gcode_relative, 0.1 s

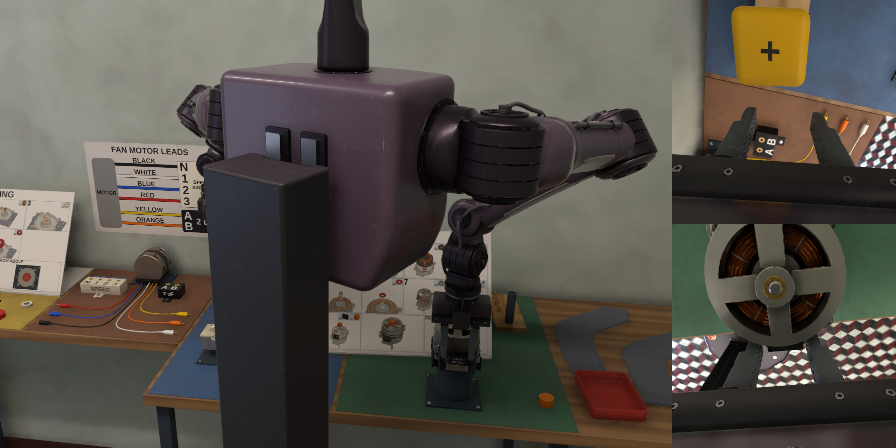R 362 -63 942, 1 0 -100, 46 -89 0, 43. L 421 682 989, 0 -1 -100, -80 -59 0, 54. Base. Camera -642 -502 1606, 75 56 -35, 60 -80 0

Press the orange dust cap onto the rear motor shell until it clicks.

T1 G91 G1 X0.5 Y-0.1 Z17.1
